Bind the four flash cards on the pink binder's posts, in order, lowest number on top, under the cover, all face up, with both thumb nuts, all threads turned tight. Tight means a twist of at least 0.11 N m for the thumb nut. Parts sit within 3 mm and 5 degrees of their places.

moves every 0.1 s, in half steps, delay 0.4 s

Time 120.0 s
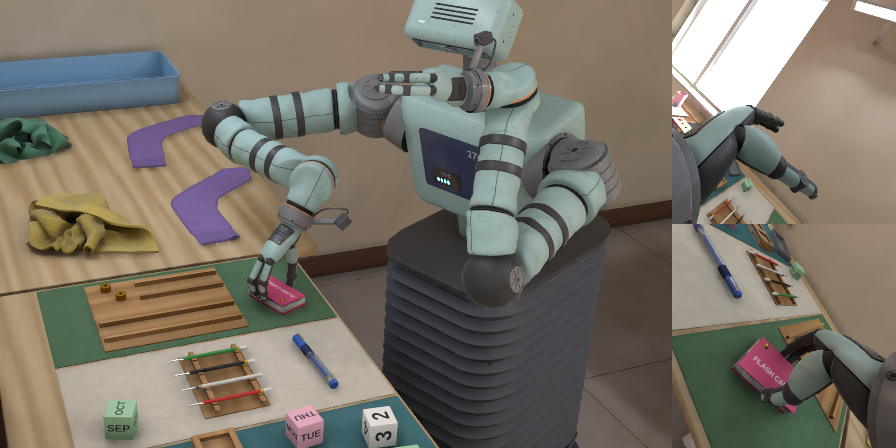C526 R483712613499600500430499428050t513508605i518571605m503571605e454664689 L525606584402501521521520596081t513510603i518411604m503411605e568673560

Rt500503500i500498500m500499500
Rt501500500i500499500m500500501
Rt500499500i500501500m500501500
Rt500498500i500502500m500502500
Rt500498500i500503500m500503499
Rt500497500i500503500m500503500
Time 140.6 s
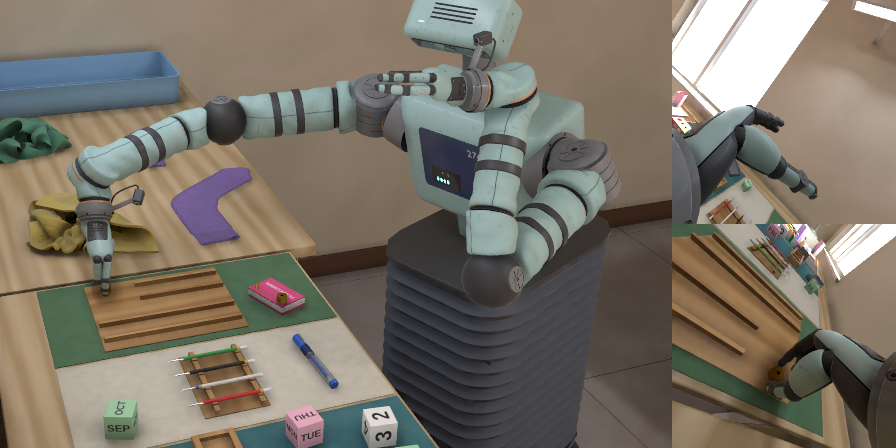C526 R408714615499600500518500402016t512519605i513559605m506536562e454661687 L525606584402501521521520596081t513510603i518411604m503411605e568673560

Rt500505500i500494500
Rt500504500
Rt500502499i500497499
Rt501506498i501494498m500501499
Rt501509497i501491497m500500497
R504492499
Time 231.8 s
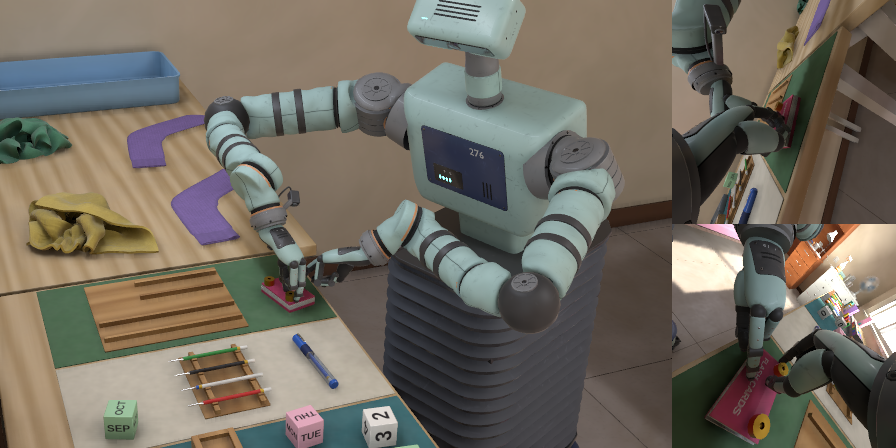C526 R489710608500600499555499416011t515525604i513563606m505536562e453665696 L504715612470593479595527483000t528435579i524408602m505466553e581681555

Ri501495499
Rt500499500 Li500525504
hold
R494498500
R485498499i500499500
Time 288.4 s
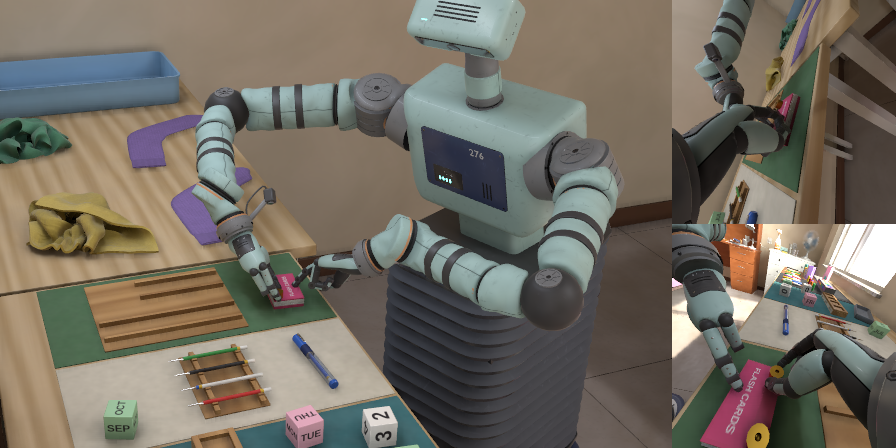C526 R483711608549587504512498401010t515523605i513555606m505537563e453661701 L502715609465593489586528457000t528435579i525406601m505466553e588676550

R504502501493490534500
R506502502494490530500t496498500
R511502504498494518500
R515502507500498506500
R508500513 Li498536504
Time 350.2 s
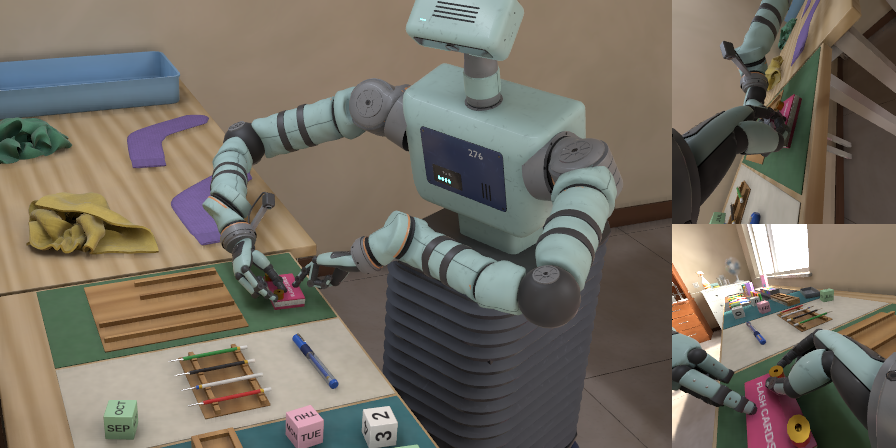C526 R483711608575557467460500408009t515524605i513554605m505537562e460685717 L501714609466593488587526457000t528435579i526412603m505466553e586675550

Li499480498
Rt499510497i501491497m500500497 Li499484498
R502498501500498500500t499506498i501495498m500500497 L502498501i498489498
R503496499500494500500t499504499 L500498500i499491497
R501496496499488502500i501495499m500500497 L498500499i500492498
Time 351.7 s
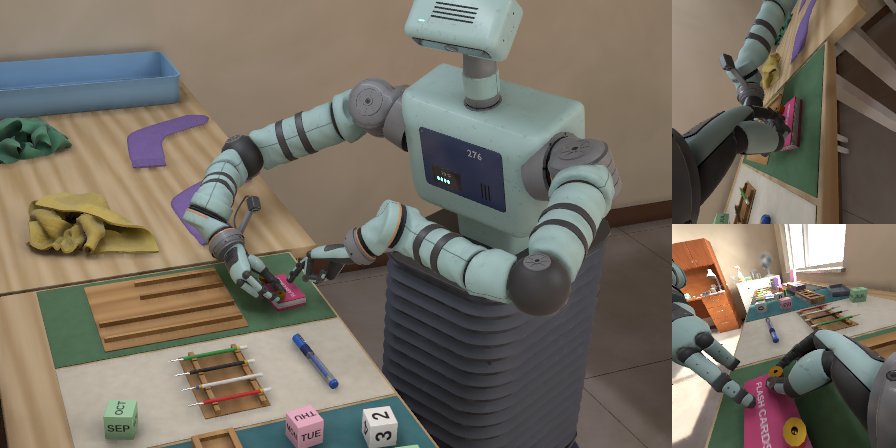C526 R484711606581557488486500401008t514524604i513552605m506537555e460689707 L499712609470594485588521457000t528435580i524407602m505466553e583670550

hold
hold
hold
hold
hold
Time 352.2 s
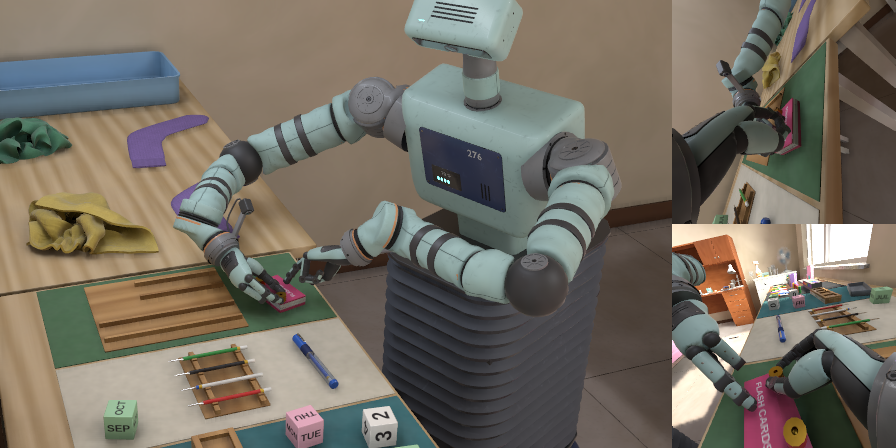C526 R484711605582557498498500400008t514524604i513551605m506537555e460689702 L498712608470594485588521457000t528435580i524407602m505466553e582671551

R504496501
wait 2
Rt500506499i500497499
Rt500503499i500498499 L506500502
Rt500499500i501500500 L506502502
Ri500501500 L504504501
Rt500498500i500501500 L504504501
Rt500498500i500502500 L504504501
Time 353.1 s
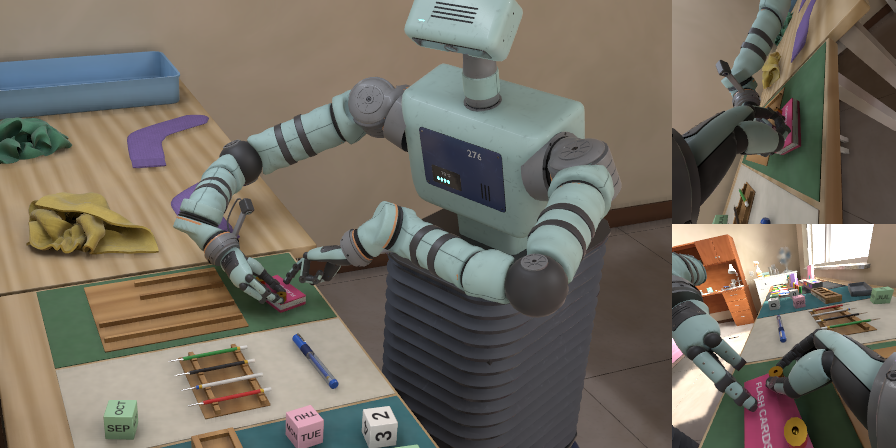C526 R485711605582558498498500400008t514524604i513552605m506537555e460689702 L498712608470594485588521457000t528435580i524407602m505466553e582671551

Rt500496500i500503500 L502502501
R502492501t500497500i500505500m500500501 L502504501
R502484501t499499500m500499504 L502508501
R501476503t499500500m500500505 L502512501
R501472504m500500505 L502516501
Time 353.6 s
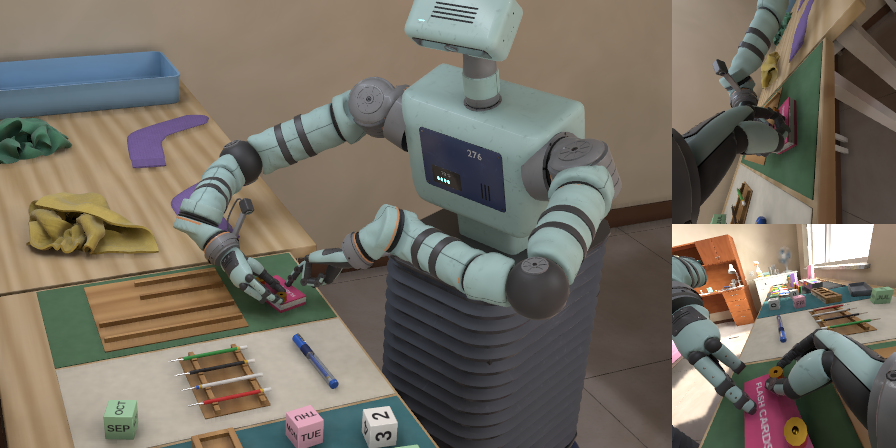C526 R485711605582558499498500400011t514522605i513554605m506537555e460689702 L499714609470594485588521457000t528435580i524407602m505466553e583672551

R491476514500506500500 L500518500
R478482528500514500500 L500520500
R465488549500520500500m500500501 L498522499
R456498561501524498500 L497520501
R465508549499520497500 L496518501i503510504
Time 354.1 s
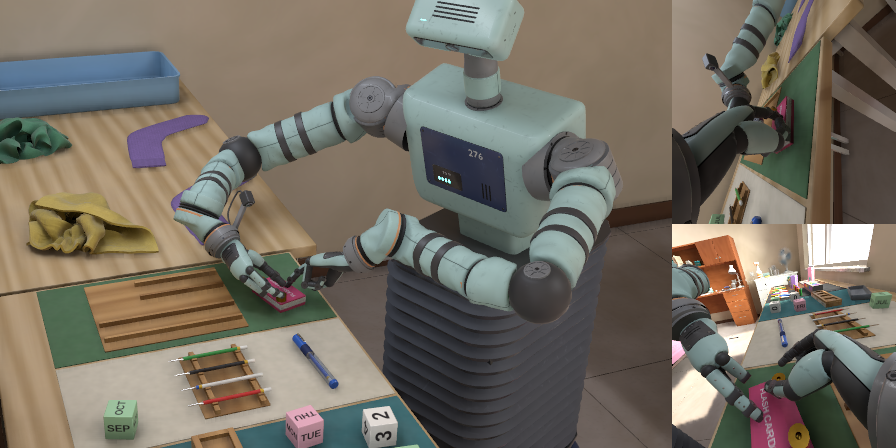C526 R485707606582558499498500400015t513520605i513558605m506537560e459687702 L499715609469594486587523457000t528435580i523403600m505466553e584674551

R477516530498510499500 Li503511505
R489520515500504500500 Li504513505
R497522503 Li504515506
R500516500 Li504516506
R500510500 Li504517506
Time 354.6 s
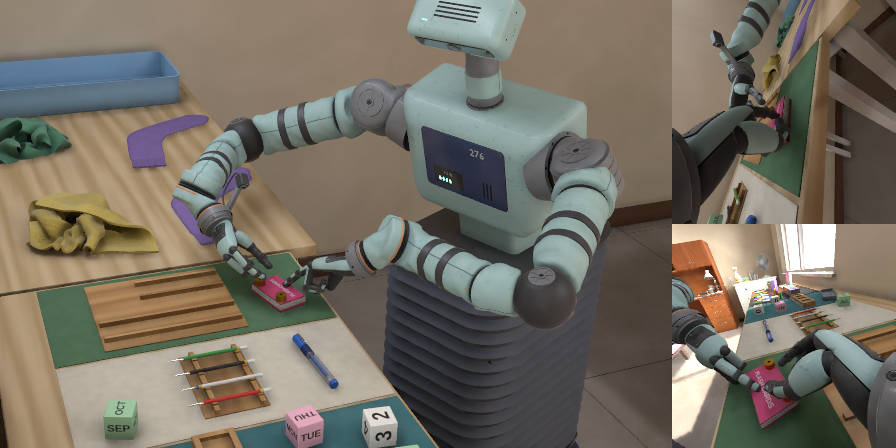C526 R477705617580558484480500402015t513520605i513559605m506537562e460683719 L499717609467593487587525457000t528435580i521399598m505466553e585676551

R497506501 Li504518506
R497504501 Li504520506
Li504521507
Rt499500500 Li504521507
Li504522507
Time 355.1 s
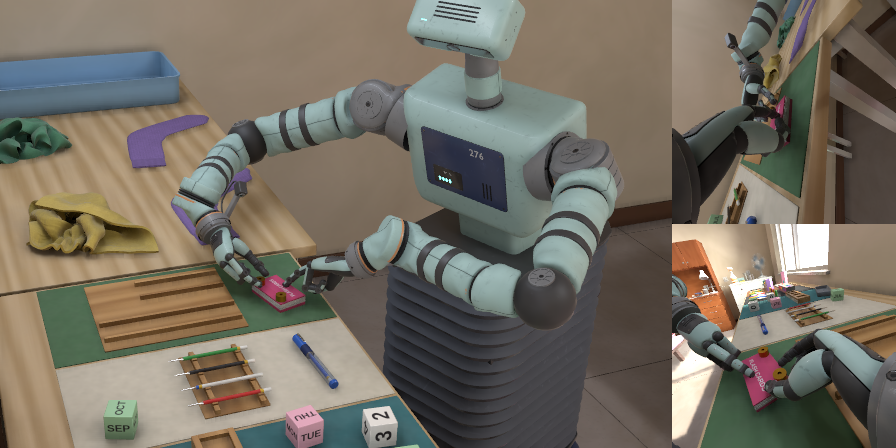C526 R475711619580558482479500402015t513520605i513559605m506537562e462686721 L499717609466593488586526457000t528435580i522400598m505466553e585677551

Li504523507
Li504524507
Li504525507
Rt498500500 Li505526507
Li504527507
Rt499503500i500497500 Li504528507
R498500499t499505500i499495500 Li504528507
R496500499500498500500t499505500 Li503529507
Rt499505500i500495500 Li503530507
Rt498505500i501500500 Li503531507
Rt498505500 Li502531507
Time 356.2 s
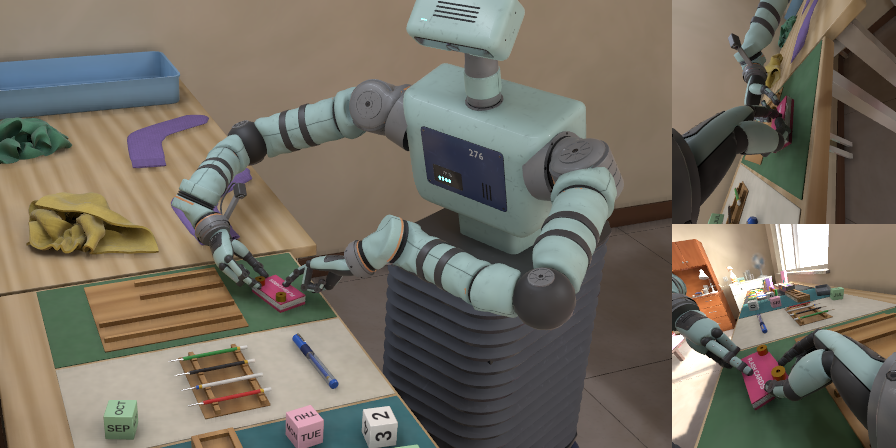C526 R475711619580558482479500402015t513520605i513558605m506537562e462686721 L499716609466593488587526458000t528435580i524402599m505466553e585677551

Rt499507498i501491498
Rt499508497i501489497m500500499 Li502531506
Rt499509497i501488497m500500498 Li502532506
Rt499507498i501491498
R502500501500502500500t500508498i501491498 Li501533506
R501500503500520500500t500509498i501492498m500500499 Li501534506
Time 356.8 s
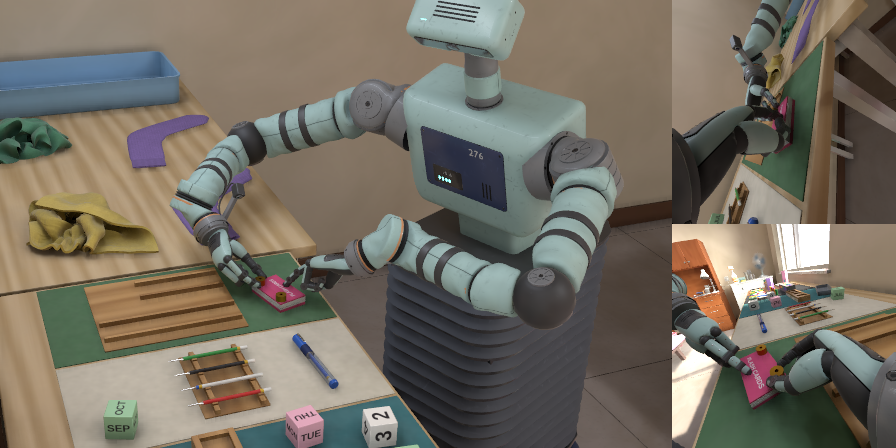C526 R474711619580557483479500402007t514526605i513554606m506537562e461686720 L499716609466593488587527458000t528435580i524404600m505466553e585677551

R501500504502538501500t500511497i501491497 Li501534506
R501502504502544501500 Li501535506
R503500505500542500500t500513496i502489496m500500499e498458537 Li500535505
R501500503498526499500t500514496i502488496m500500498
R503500499498510499500t500515495i502486495
Rt501516495 Li500535505
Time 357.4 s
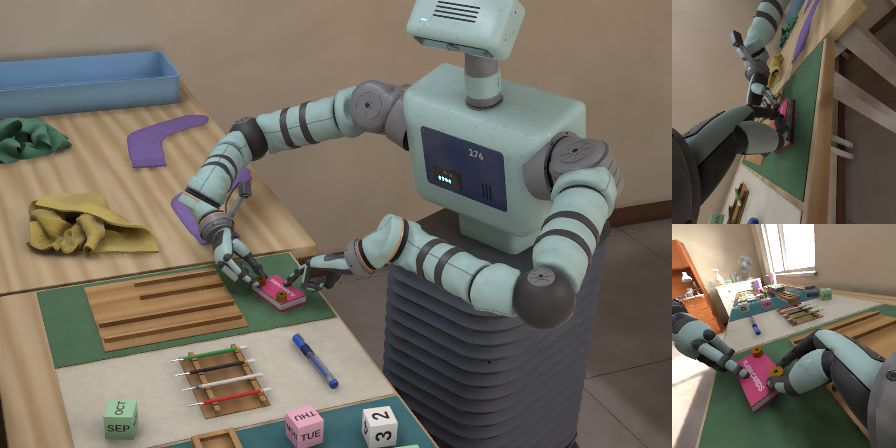C526 R475711619577558472465500406006t514525605i513552606m506537560e462684725 L499716609465593488587527458000t528435580i525404601m505466553e585677551

Rt501517494i503485494 Li500535504
R501498498
Rt501519493i503483493m500500499
Li500536504
Rt502521492i503481492 Li499536504
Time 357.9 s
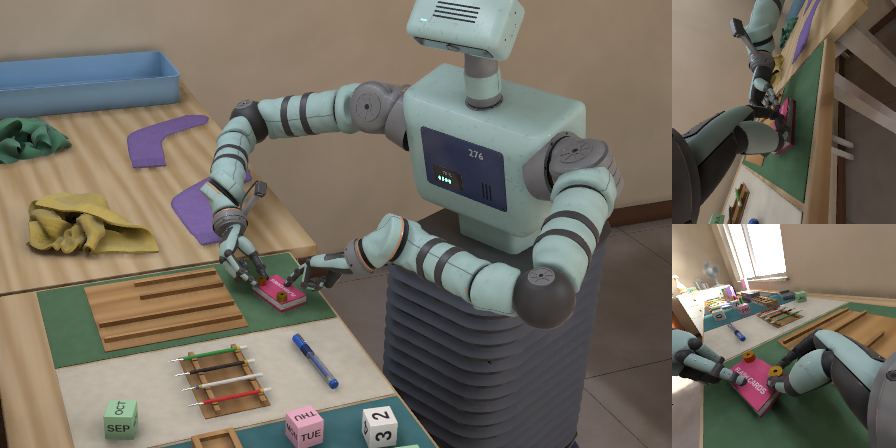C526 R475711619569558457447500415006t513526605i513552605m506537558e462678731 L498716609465593488586527458000t528435580i525406601m505466553e585677551

hold
Rt502522491i503479491m500500499
R501498498t503523491i503478491
Rt502524490i501477489m500500499
Rt503525490i502476489m500500499
Rt504526489i505476489
Rt504527488i505475488m500500499
Rt502518493i503483493
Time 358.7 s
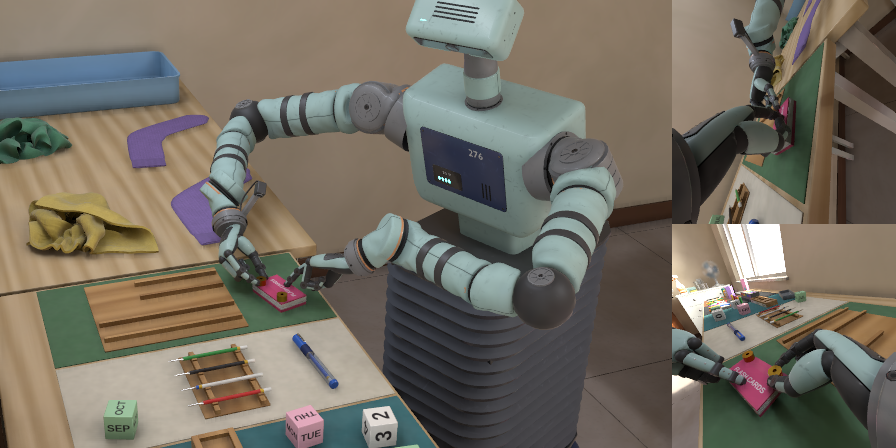C526 R474711620569558457447500415005t513527604i514551605m506537556e462678731 L498715609465593489586527458000t528435580i525406602m505466553e585677551

R501500496t501504499i501496499
Rt500499500i500501500m500500501
Rt500499500i500502500
Rt500499500i500502500
Rt500498500i500502500
Rt500497500i500504500
Rt500496500i500503500
Rt499497500
hold
Rt499498500
hold
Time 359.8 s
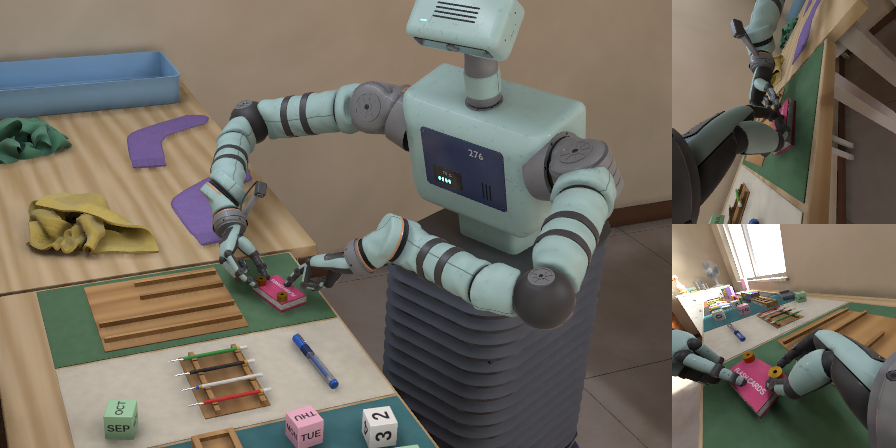C526 R475711619569558457447500415012t514522604i513556605m506537556e462678731 L498715609465593489586527458000t528435580i525406601m505466553e585677551

hold
Rt499499500
Rt498500500
Li498536504
hold
hold
Rt498500499
L503526497
R499500497
Rt498501500
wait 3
R501502498500494500500i500501500m499499506
R501502498500488500500
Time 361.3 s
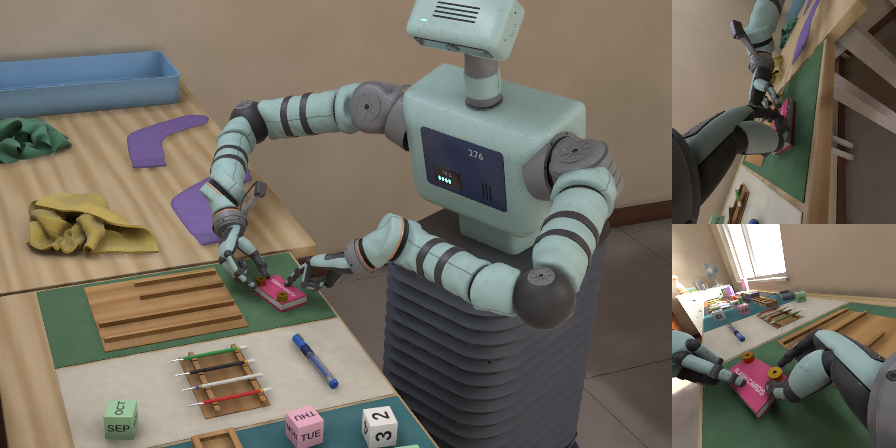C526 R475711619569558457447500415015t513520604i513557605m506537556e462678730 L499715609465593488586527457000t528435580i524406602m505466553e585677551

R499502496500478500500t498501501m500500503
R500500494500470500500m500500502
R499500496500466500500m500501501
R501500496500466500500t496500500
R501500496500476500500
R501500498500488500500t495499500m500500501
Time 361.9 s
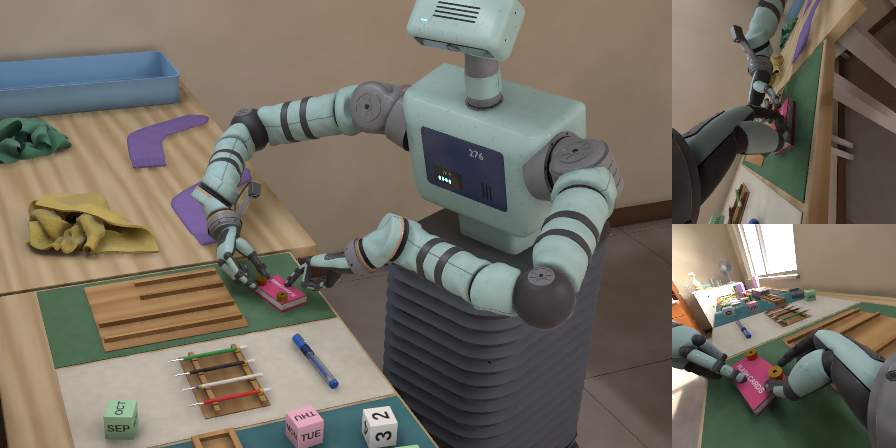C526 R475711619574557466458500409014t514521604i513558605m505536561e462681728 L499715609465593488586527457000t528435580i524406602m505466553e585677551

hold
Rt495498500
Rt495498500 Li499536503
Rt494497499
hold
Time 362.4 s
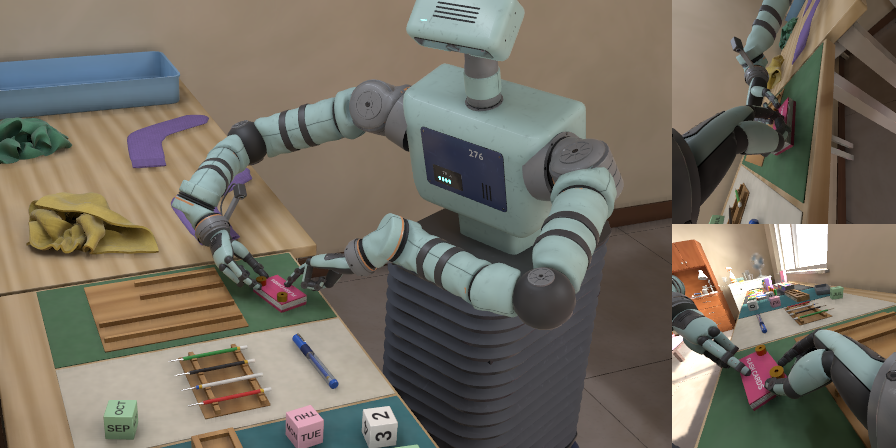C526 R475711619580557482478500402012t514522605i513558605m505537562e461686720 L499715609465593488586527457000t528435580i524406602m505466553e585677551

hold
R500500500499500502500t497501500i500497500
Rt499503501i500495500
R498502499499500502500i500495500
R499502497t499504500i500494500 Li500535503
Rt498506500i500496500
Rt498506499i500500499
Rt498506498i501492498
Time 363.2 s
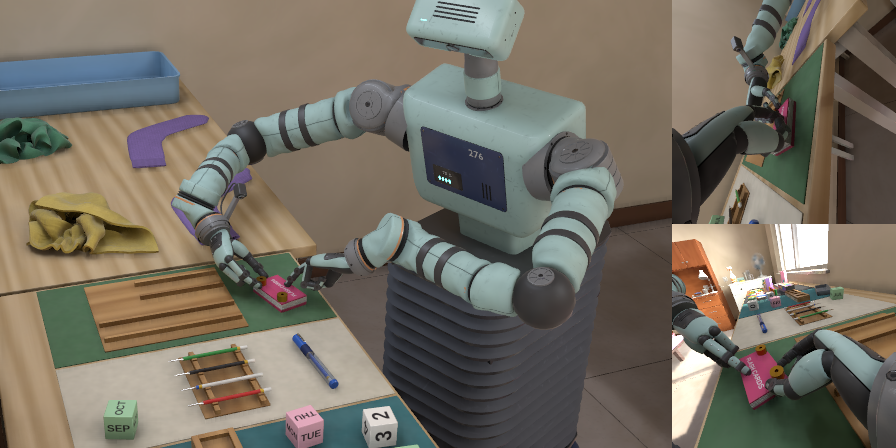C526 R475711619580557482478500402011t514522604i513556606m505536563e461686721 L498715609465593488586527457000t528435580i524407602m505466553e585677551

Rt498509497i501489497m500500498
Rt498510497i501488497m500500497 Li500534504
R502500501500502500500t499511497i502487496
R503500503500518500500t499512496m500500498
R503502503502538501500t500513496i503485495m500500498
R503502505502546501500
R503502505500542500500t500515495i502485494m500500498
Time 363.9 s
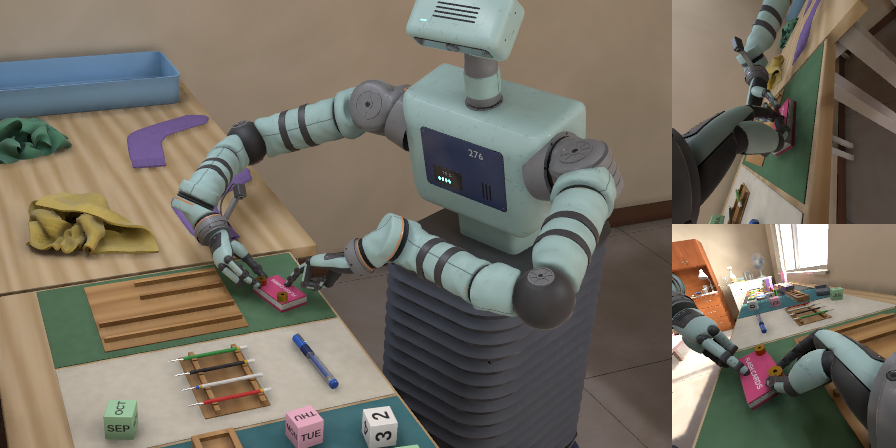C526 R475711619580558482478499402007t515525605i513552606m505537561e461686720 L498715609465593489586527458000t528435580i524407602m505466553e585677551

R504500501498526499500t500516495i502483494 Li499534504
R503500499498510499500t500517494i502482493
hold
Rt502519494i503480492m500500499
R501498498500500500500t502520493i504480491
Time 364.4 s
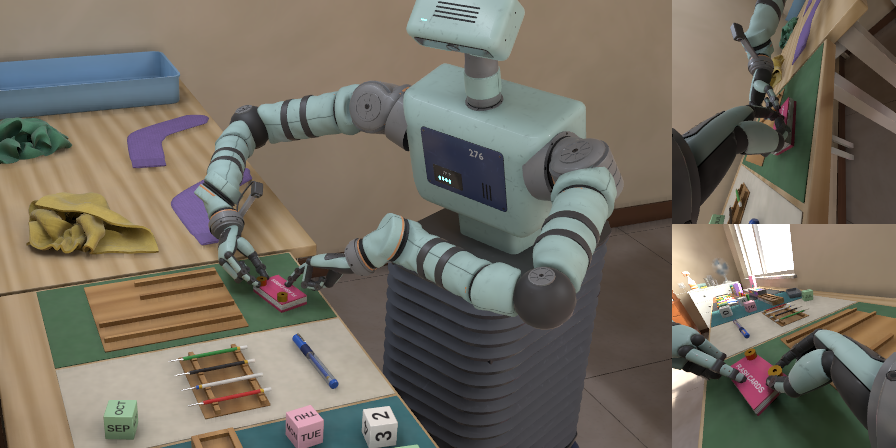C526 R475712619570558460450500413006t515526604i514551606m505537558e462679730 L499715609465593488586527458000t528435580i525407602m505466553e585677551

Ri504479491m500500499
Rt502521492i504478490
Rt503523491m500500499
Rt503524490i505477489
R501498498i504476488
Rt503525490i505475488m500500499
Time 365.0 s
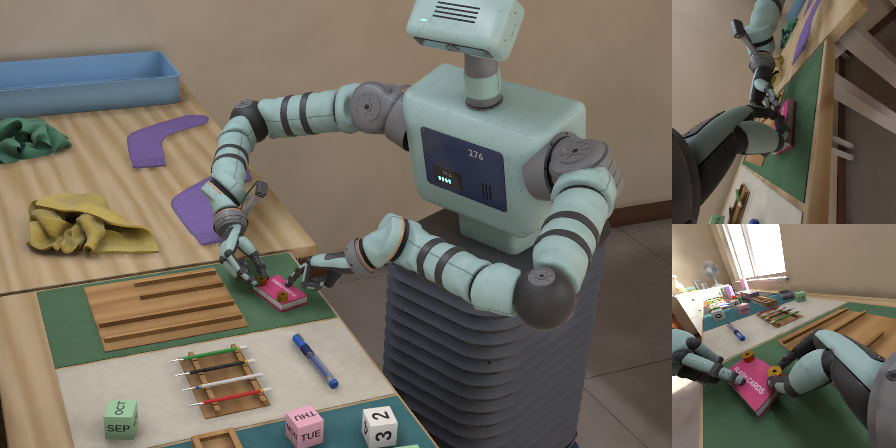C526 R475711619569558457447500415005t514526604i513551605m505537557e462678731 L499715609465593489586527457000t528435580i524407602m505466553e585677551

Rt503526489i505474487
Rt504526489
R503500499t502513496i502487496
R503502497t500499500i500501500
Rm500500501
Rt500498500i500501500
Rt500498500i500501500
Rt500497500i500503500
Rt499495500i500505499m500500502
Rm500499503
Rt498496500i500502500m500499503
Rt497497500m500499503
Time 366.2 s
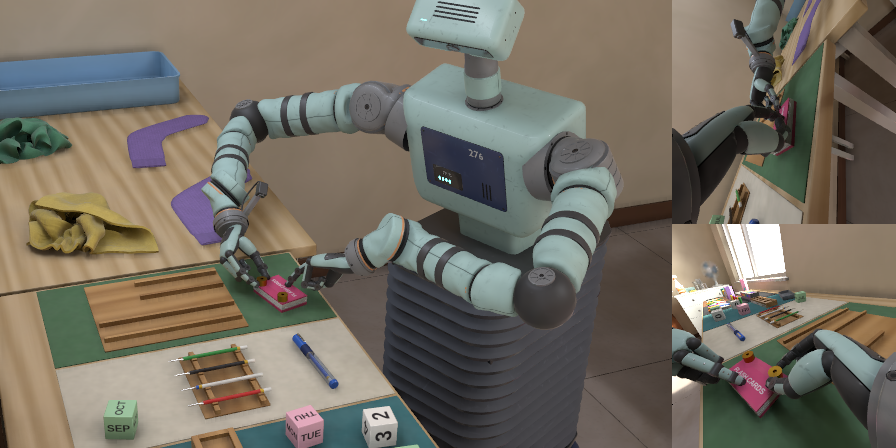C526 R475711619569558456447499415009t514524604i513553606m506537556e462678731 L499715609465593489586527457000t528435580i524407602m505466553e585677551

Rm500500502
Rm500500502
R500500500t497497501
Rt496497501m500501502
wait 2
Rt495497500
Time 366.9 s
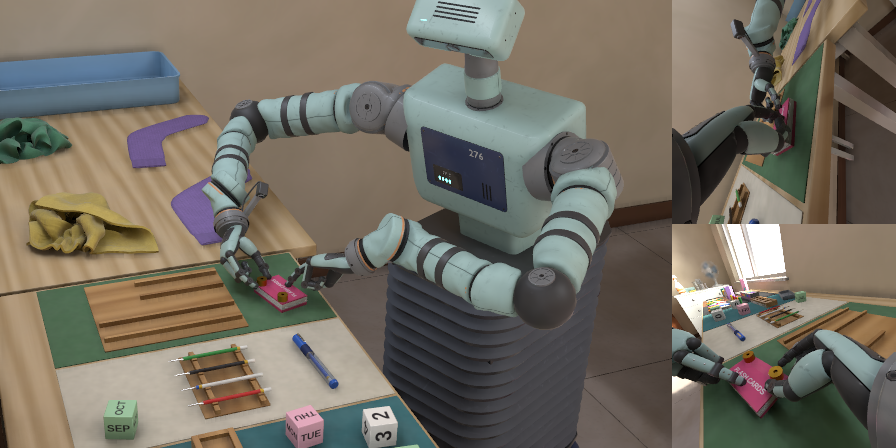C526 R475711619569558456447500415013t514521604i513558606m506536561e462678731 L499715609465593489586527457000t528435580i524407602m505466553e585677551

R500502500500496500500
R500502500500490500500t495496500
R499502497500480500500
R499500496500474500500t494496500
R499500496500470500500
R499500497500472500500
R499500497500480500500t494498500
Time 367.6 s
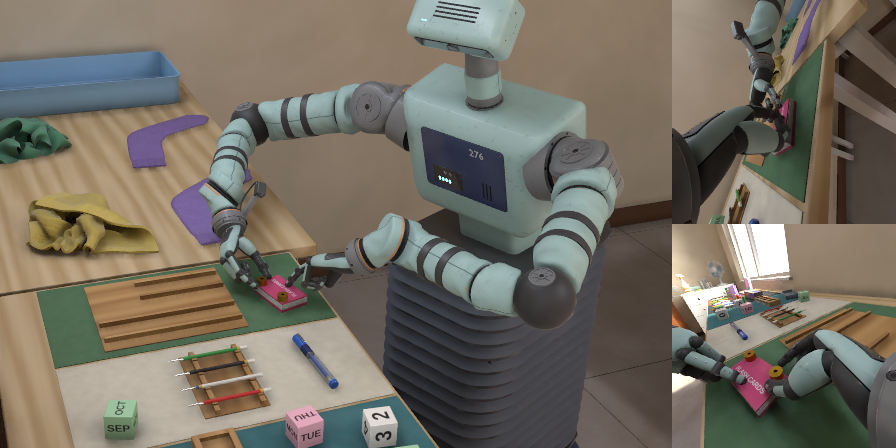C526 R475711619571558460451500413014t514521604i513558606m506537562e462679730 L499715609465593489586527457000t528435580i524407602m505466553e585677551

R499500497500488500500
Rt494499500
hold
hold
R500502500497500501500t498506500i500495500 Li499534503
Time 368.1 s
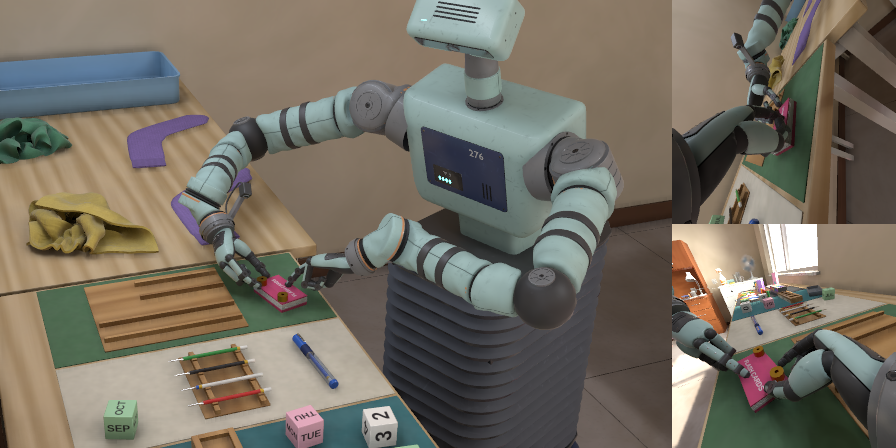C526 R475711619579557477472500404016t513519605i513558606m506537562e462685723 L499715609465593489586527457000t528435580i524407602m505466553e585677551

Rt499506500
R500502500499498502500t499507500i500494500
Rt499507499i500497499
Rt499507499i500499499
Rt498507499
Rt499508498i501491498
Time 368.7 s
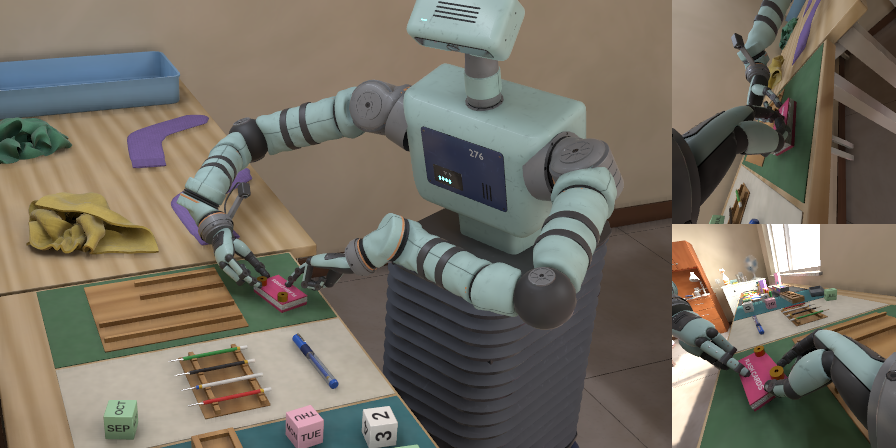C526 R475711619579557477473499404012t514521605i513554606m506537562e462685723 L499715609465593489586527457000t528435580i524408602m505466553e585677551

Rt500521491i504476491m500500498
Rt502533483i507466482m500500497 Li499533504
Rt503535480i508464478
Rm500500497
Rt504535480
R501502498501502498500m500500497
R502502501501514498500
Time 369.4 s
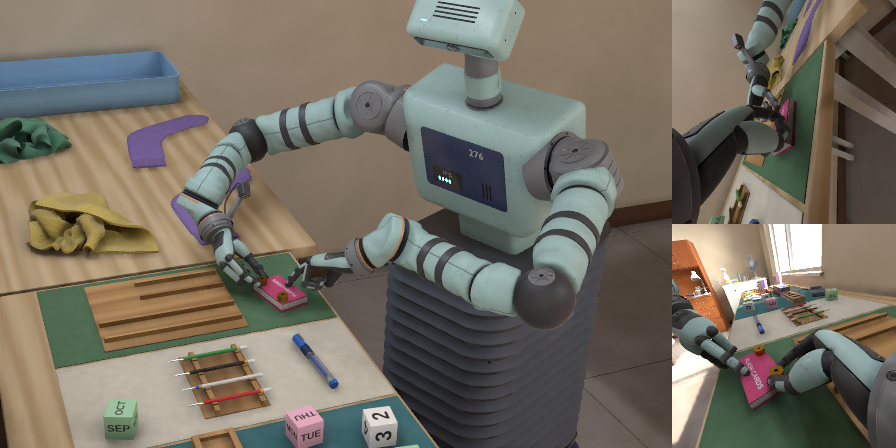C526 R475711619578558478474499404005t514527605i513552605m506537561e462685723 L499715609465593489586527457000t528435580i524408602m505466553e585677551

R501502503502524501500
R501500503502528501500i508466479m500500498
R501502503501530498500
R501502503500532500500
R501502503500530500500m500500498
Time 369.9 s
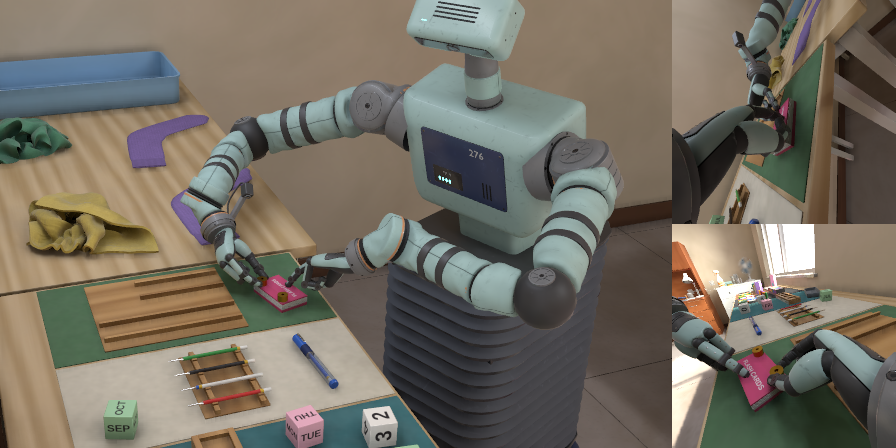C526 R475711619577558472467499406004t514528604i513552605m506537557e462685724 L499715609465593489586527457000t528435580i524407602m505466553e585677551

R502500501498518499500
hold
hold
hold
R501498498
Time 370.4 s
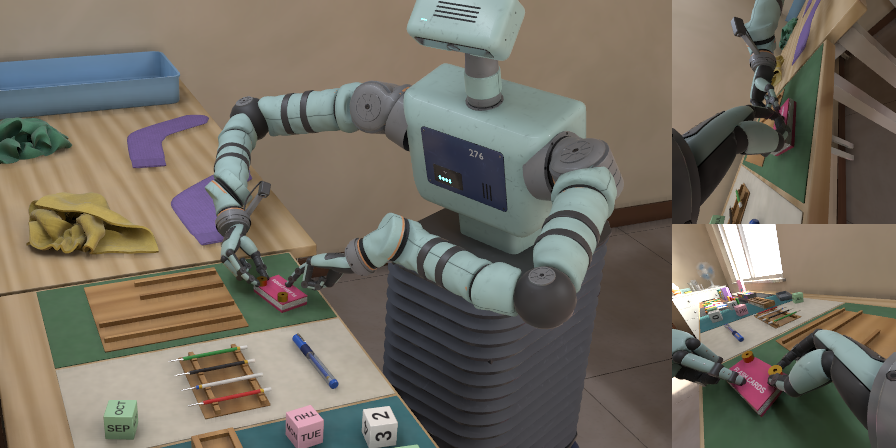C526 R475711620567558453443499418004t513528604i513552605m506537554e462676732 L499715609465593489586527457000t528435580i524408602m505466553e585677551

hold
Li500533503
hold
R501498498
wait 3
Rt504525489i505474488m500501499 Li500532503
R501500496t501508498i501492498m500500499
R503502497t500499500i500501500m500499500
Rt500499500i500501500m500499501
R501502496t500499499i500501499
Rt500498500i500501500
Rt500494500i500505500m500500502 Li500531503
Rt500494500m500500505
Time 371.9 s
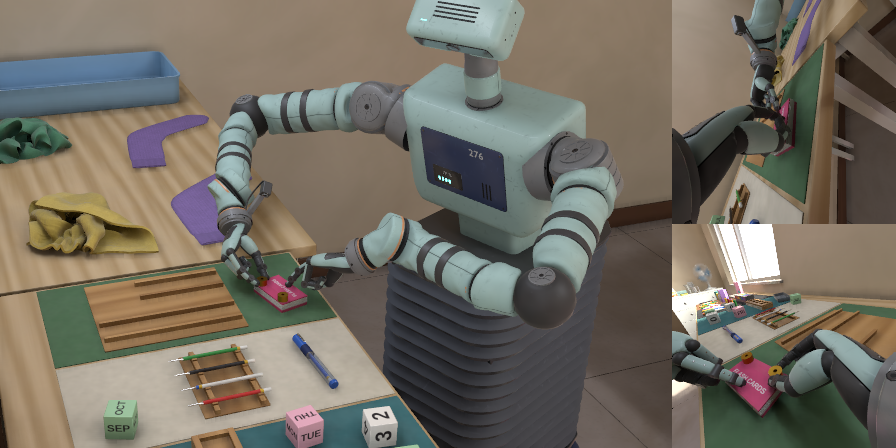C526 R475711620566557452442498418006t513527604i513553606m506537553e462675732 L499715609465593489586527457000t528435580i524408602m505466553e585677551

Rt499494501i500502500
Rt499495501m499500505
Rm499500504
Rt498496501
Rm500500502
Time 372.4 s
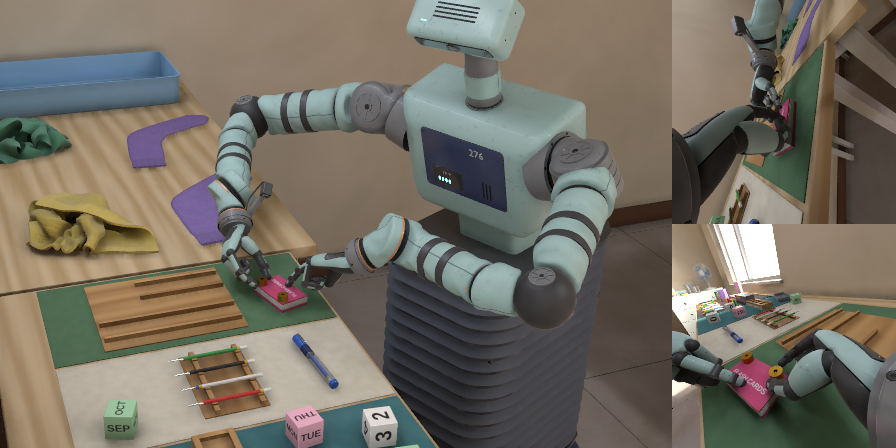C526 R475711619566557452442498418013t514522604i513559605m506536557e462676732 L499715609465593489586527457000t528435580i524408602m505466553e585677551

Li500531504
hold
Rt497498500
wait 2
R500490500t497495500i500503500 L501518496
R499478502t497489500i500507500 L504508495
R498464506t499492500 L504490495
R497450509502500501500t501497500 L506470494
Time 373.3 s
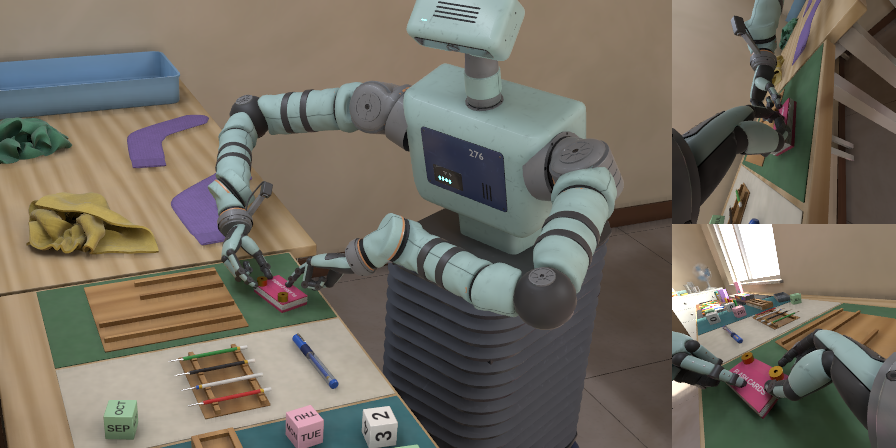C526 R475711619566557452442498418015t514520605i513558605m505536562e462676732 L499715609465593489586527457000t528435580i524408602m505466553e585677551

R494434517504500506500t502501500 L511450491i498526501
R488424530507500511500 L515430488i499505500
R482426547510500516500 L521422480i500488499
R479432558513500519500 L528424472i502480497
R479446556513500517500 L534428461i500485498
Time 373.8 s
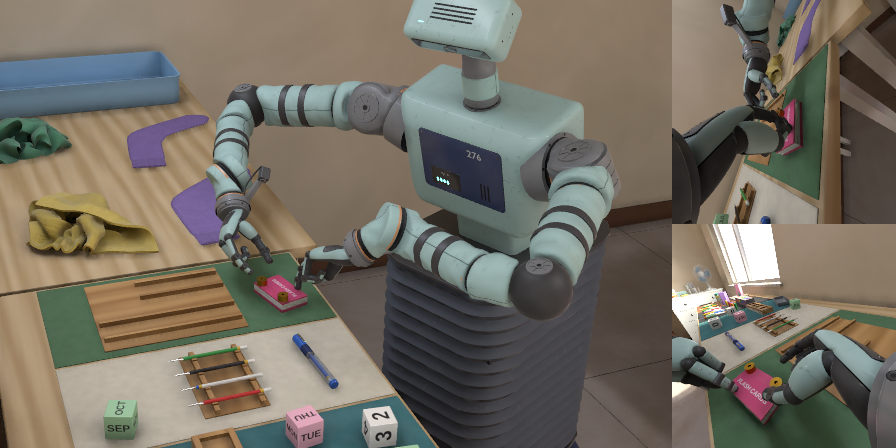C526 R474702621566558453442499418026t511512605i513565606m505536562e461669734 L499710608469594487587523457000t528436581i525431606m505466553e584672550

R483458545510500514500 L539436454i498489498
R487468534508498509500 L535448459i498492498
R491476527504498506500e528432497 L527458465i499494498
R493482521501500503500e518470504 L519468475
R495488515501502503500e509490505 L514476484
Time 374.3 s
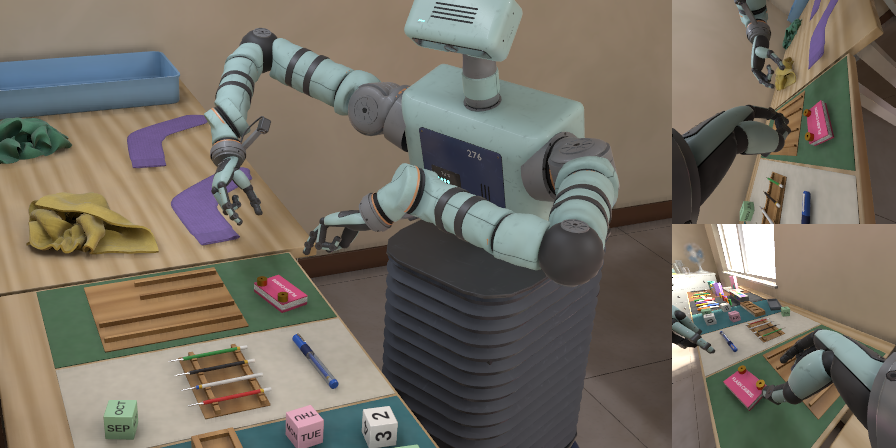C526 R468685634556572459442499419025t513513605i513565605m505536562e467642742 L506690600470594485588521457000t528435580i526415604m505466553e591654545

R499494510e501500503 L509484491
Re498504499 L509490492
hold
L503498499
hold
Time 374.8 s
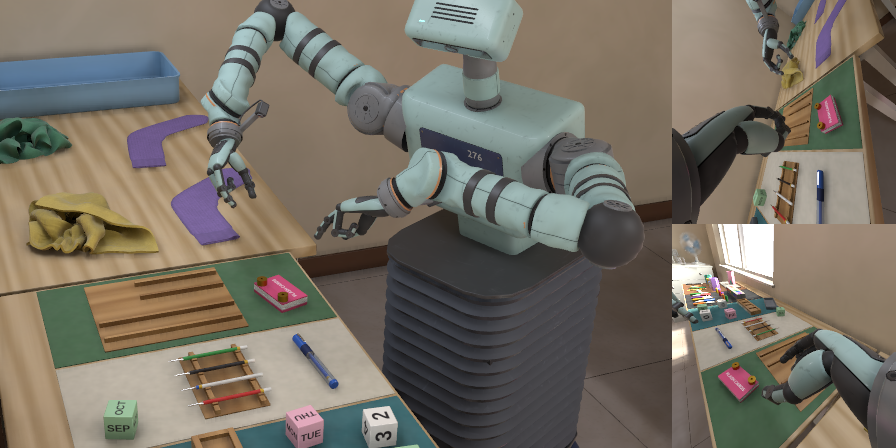C526 R465681639552576461442499419025t513513605i513565605m505536562e475624742 L511681592470594485588521457000t528435580i524408602m505466553e603645543

hold
hold
hold
R503498505
R506498506 L502500501
R506496506
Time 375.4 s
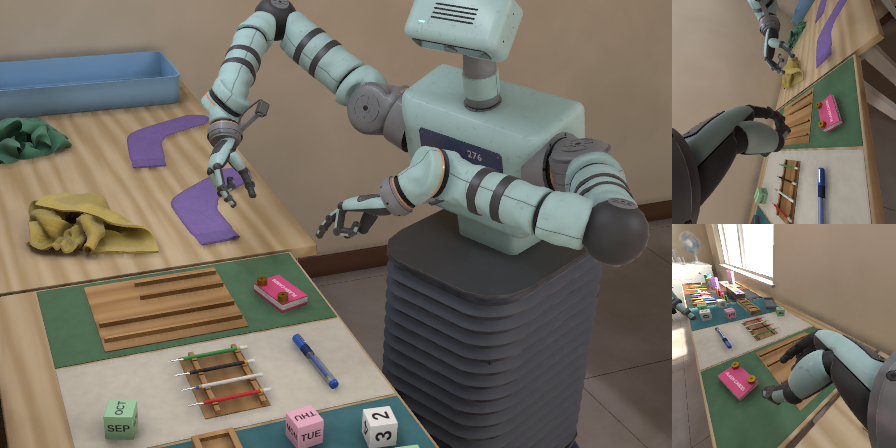C526 R465681639552576461442499419025t513513605i513565605m505536562e475624743 L512680591470594485588521457000t528435580i524408602m505466553e604645543

hold
hold
hold
hold
hold
hold
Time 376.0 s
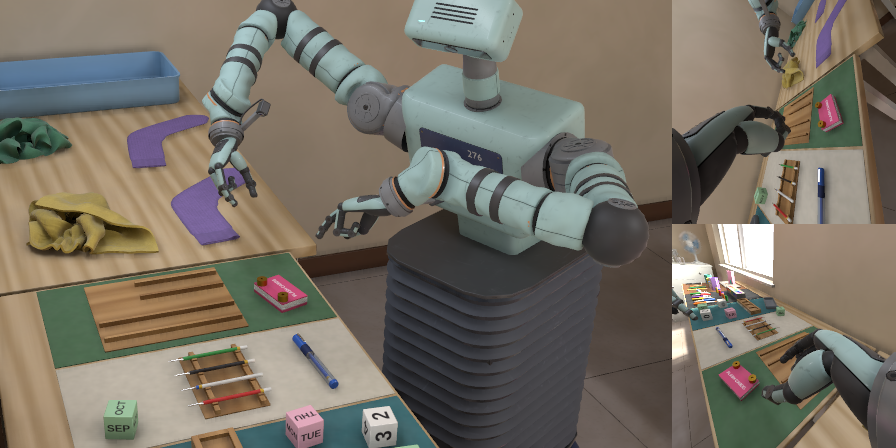C526 R466681640552576461442499419025t513513605i513565605m505536562e476623743 L512680591470594485588521457000t528435580i524408602m505466553e604645543

hold
hold
hold
hold
hold
